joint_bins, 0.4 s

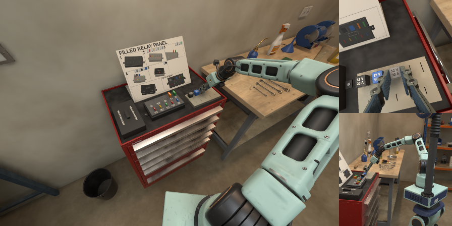R joints 48 62 64 90 125 -36 -6, 694 -6 53, 44 29 -85, 54 -84 0, 25. Torso joints 436. Camera -3 142 609, 65 6 -76, 9 -100 0

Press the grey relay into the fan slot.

131 116 139 130 136 117 130 0 128
